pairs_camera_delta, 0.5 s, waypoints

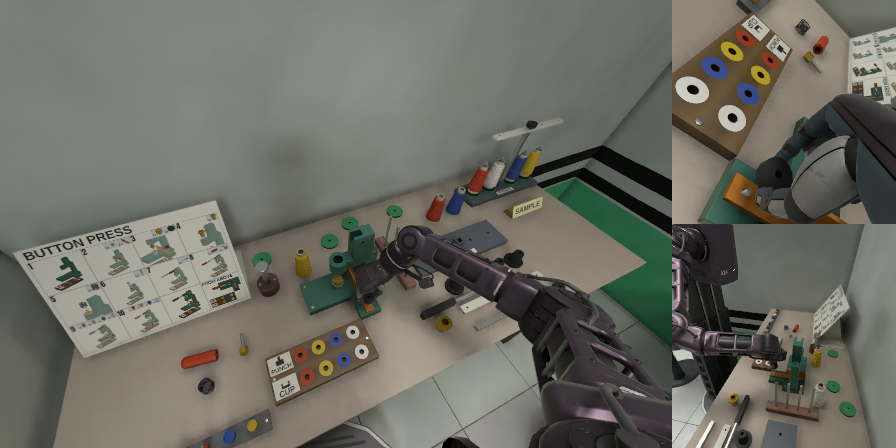R 81 183 671, 0 67 74, -95 23 -20, 13, tips 13 21 104, 13 55 105, 5 38 53, -9 36 47, -18 35 43. Base. Camera 700, 0 -67 -75

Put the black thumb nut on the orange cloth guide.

position x=+4 y=+11 z=+16 rotation rx=-0.1 ry=-3.2 rz=-3.9 grip=-13 thumb thumb_x=+1 thumb_y=+8 thumb_z=-2 index index_x=+1 index_y=-8 index_z=-2 middle middle_x=+0 middle_y=+0 middle_z=+0 ring ring_x=+0 ring_y=+0 ring_z=+0 little little_x=+0 little_y=+0 little_z=+0 | base forward=+0 left=+0 turn_left=+0.0
